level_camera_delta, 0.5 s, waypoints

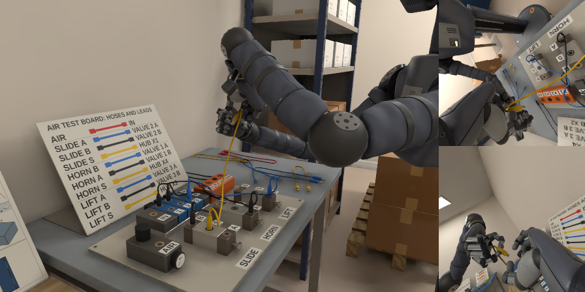R 47 166 891, 14 -4 -99, -86 -51 -10, 14, tips 17 26 106, 17 68 108, 6 43 75, -10 40 66, -22 39 59. L 48 144 869, -41 62 67, -88 -47 -11, 1, tips 17 -34 106, 19 -55 109, 6 -46 63, -11 -43 56, -22 -42 51. Base. Camera 1251, 0 25 97, 100 0 0

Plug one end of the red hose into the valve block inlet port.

R495517555540501505500t500500500i500500500m500500500r500500500l500500500 L482516505511466496499t503480487i505522483m500499500r500500500l500500500 B500500500
